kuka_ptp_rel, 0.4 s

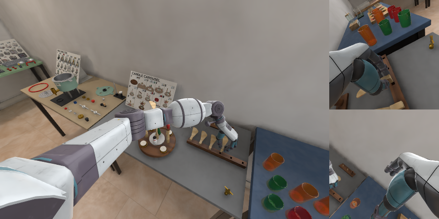R joints 1 113 15 120 91 -56 42, 561 -410 1331, 0 0 -100, 100 0 0, 119, tips 21 -14 152, 30 130 154, 6 130 155. L joints 66 11 -76 66 95 -65 -57, 636 -166 860, -12 0 -99, 20 98 -3, 8, tips 21 -45 152, 34 -73 154, 9 -73 154. Torso joints 568. Base. Head 18 42. Camera 107 26 1555, 71 23 -67, 31 -95 0

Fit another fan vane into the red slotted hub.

R: PTP_REL {A1 -0.02, A2 0.06, A3 0.05, A4 0.01, A5 0.01, A6 0.01, A7 0.05}
L: PTP_REL {A1 1.98, A2 6.35, A3 0.82, A4 6.46, A5 3.09, A6 -3.31, A7 -1.46}
L: GRIP(0.0)
